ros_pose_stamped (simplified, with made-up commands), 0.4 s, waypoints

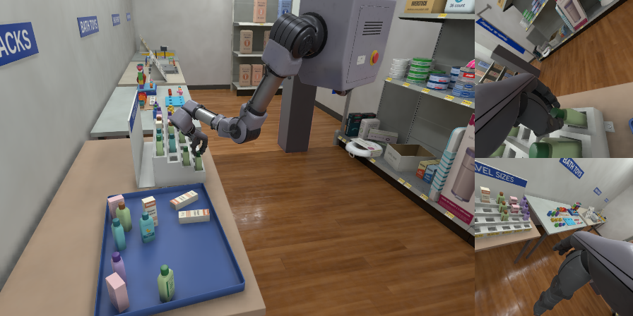R 432 -248 468, 0 0 -100, 100 0 0, 96, tips 15 -12 123, 26 105 124, 5 106 125, -16 106 122, -40 102 103. L 528 197 144, 20 -1 -98, -3 100 -2, 17, tips 15 -29 124, 22 -62 126, 5 -60 125, -12 -43 56, -28 -40 51. Base. Camera -492 954 742, 63 -63 -44, -70 -72 3
right_pose: {position: {x: 0.4325, y: -0.2484, z: 0.4681}, orientation: {x: -0.707, y: -0.707, z: 0.000, w: 0.000}}
right_gripper: {position: 0.0960}
right_thumb: {thumb_x: 0.0150, thumb_y: -0.0120, thumb_z: 0.1231}
right_index: {index_x: 0.0259, index_y: 0.1054, index_z: 0.1244}
right_middle: {middle_x: 0.0050, middle_y: 0.1063, middle_z: 0.1253}
right_ring: {ring_x: -0.0161, ring_y: 0.1062, ring_z: 0.1217}
right_little: {little_x: -0.0397, little_y: 0.1020, little_z: 0.1032}
left_pose: {position: {x: 0.5282, y: 0.1965, z: 0.1440}, orientation: {x: -0.015, y: 0.995, z: -0.006, w: 0.103}}
left_gripper: {position: 0.0174}
left_thumb: {thumb_x: 0.0147, thumb_y: -0.0285, thumb_z: 0.1245}
left_index: {index_x: 0.0217, index_y: -0.0616, index_z: 0.1262}
left_middle: {middle_x: 0.0050, middle_y: -0.0603, middle_z: 0.1254}
left_ring: {ring_x: -0.0118, ring_y: -0.0432, ring_z: 0.0556}
left_little: {little_x: -0.0278, little_y: -0.0404, little_z: 0.0507}
base: {forward: 0.0000, left: 0.0000, turn_left: 0.000}

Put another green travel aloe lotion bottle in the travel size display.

right_pose: {position: {x: 0.4326, y: -0.2482, z: 0.4681}, orientation: {x: -0.707, y: -0.707, z: 0.000, w: 0.000}}
left_pose: {position: {x: 0.5258, y: 0.2008, z: 0.1575}, orientation: {x: -0.015, y: 0.995, z: -0.006, w: 0.103}}
left_gripper: {position: 0.0288}
left_thumb: {thumb_x: 0.0147, thumb_y: -0.0224, thumb_z: 0.1245}
left_index: {index_x: 0.0228, index_y: -0.0693, index_z: 0.1262}
left_middle: {middle_x: 0.0050, middle_y: -0.0690, middle_z: 0.1254}
left_ring: {ring_x: -0.0118, ring_y: -0.0422, ring_z: 0.0586}
left_little: {little_x: -0.0278, little_y: -0.0394, little_z: 0.0527}
base: {forward: 0.0001, left: 0.0000, turn_left: 0.000}
